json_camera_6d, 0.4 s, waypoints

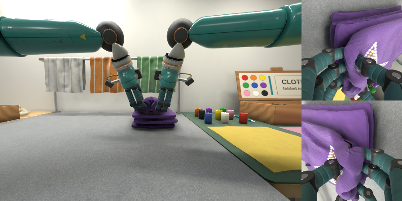R 36 18 415, -18 81 55, -1 56 -83, 12, tips 0 -14 144, 12 16 145, -12 13 146. L -35 14 415, 31 79 53, 1 -56 83, 4, tips 0 11 145, 12 -13 145, -12 -8 147. Base. Head 0 5. Camera 929, 0 -100 -9
{"right": {"position": [0.036, 0.018, 0.415], "rotation": [0.983, 0.158, 0.091, -0.012, 0.558, -0.830], "gripper": 0.012, "thumb": [0.000, -0.014, 0.144], "index": [0.012, 0.016, 0.145], "middle": [-0.012, 0.013, 0.146]}, "left": {"position": [-0.035, 0.014, 0.415], "rotation": [-0.950, 0.253, 0.182, 0.009, -0.563, 0.826], "gripper": 0.004, "thumb": [0.000, 0.011, 0.145], "index": [0.012, -0.013, 0.145], "middle": [-0.012, -0.008, 0.147]}, "base": [0.000, 0.000, 0.000], "head": [0.000, 0.086]}

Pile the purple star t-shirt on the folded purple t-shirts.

{"right": {"position": [0.042, 0.008, 0.414], "rotation": [0.987, 0.135, 0.088, -0.016, 0.623, -0.782], "gripper": 0.000, "thumb": [0.000, -0.005, 0.141], "index": [0.012, 0.010, 0.144], "middle": [-0.012, 0.005, 0.144]}, "left": {"position": [-0.041, 0.005, 0.413], "rotation": [-0.970, 0.188, 0.153, -0.001, -0.633, 0.774], "gripper": 0.000, "thumb": [0.000, -0.002, 0.140], "index": [0.012, -0.007, 0.143], "middle": [-0.012, 0.004, 0.142]}, "base": [0.000, 0.000, 0.000], "head": [0.002, 0.087]}
